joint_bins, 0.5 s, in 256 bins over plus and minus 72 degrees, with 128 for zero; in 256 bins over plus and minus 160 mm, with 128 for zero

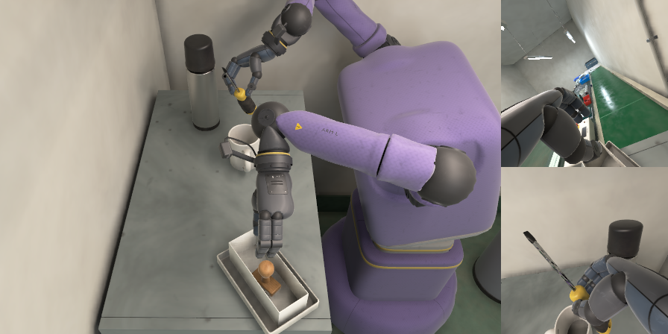R joints 150 13 -93 93 89 -67 129, 567 78 198, 16 69 -70, 92 -37 -15, 19, tips 16 24 105, 26 58 106, 7 58 106. L joints 1 140 30 96 85 -113 120, 524 485 192, 11 34 -93, 20 -93 -31, 42, tips 17 -11 106, 26 -69 107, 7 -69 107. Torso joints 133. Camera 538 890 814, 1 -68 -74, -100 -1 0

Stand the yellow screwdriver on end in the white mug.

122 124 129 131 103 150 138 12 128 128 128 128 128 128 128 128 128 128 128 128 128 128 128 128 129 128 128 128 128 128 128 128 128 128 127
